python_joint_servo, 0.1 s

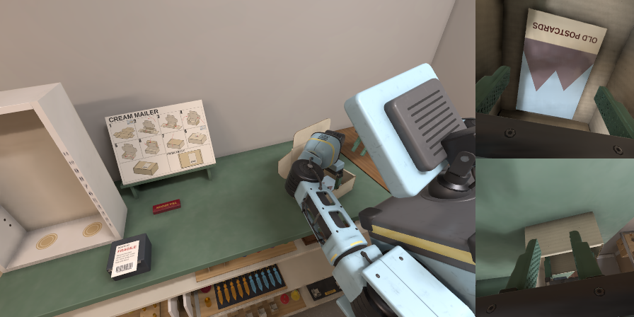R joints 127 59 -93 81 129 -81 -74, 557 -308 114, -5 61 -79, -100 -7 0, 36. L joints 129 -8 -101 61 103 -84 -18, 537 -98 51, -1 1 -100, 100 6 -1, 103. Torso joints 345. Base. Camera 8 561 753, 74 -34 -58, -47 -88 -8
right.servo_j([2.218, 1.032, -1.622, 1.414, 2.249, -1.418, -1.293])
right.gripper.move(0.036)
left.servo_j([2.257, -0.147, -1.755, 1.069, 1.793, -1.470, -0.316])
left.gripper.move(0.103)
torso.move(0.345)
base.move(0.000, 0.000, 0.000)

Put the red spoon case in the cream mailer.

right.servo_j([2.217, 1.031, -1.622, 1.413, 2.249, -1.417, -1.293])
left.servo_j([2.338, -0.133, -1.723, 1.068, 1.854, -1.523, -0.331])
